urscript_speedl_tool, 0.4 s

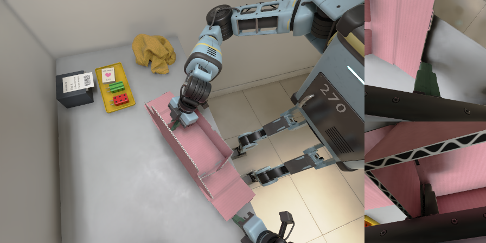R -6 628 265, -36 90 -25, 57 0 -82, 2. L 208 617 -61, -25 91 34, 53 42 -74, 0. Base. Camera 646, 5 91 42, 100 -5 0

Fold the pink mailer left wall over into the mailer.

speedl(in_tool([0.000, 0.000, 0.000, 0.00, 0.00, 0.00]), a=5) # right
rq_move(255) # right
speedl(in_tool([0.002, -0.078, -0.031, 0.47, -0.07, 0.01]), a=5) # left
rq_move(255) # left
set_base([0.000, 0.000, 0.000])
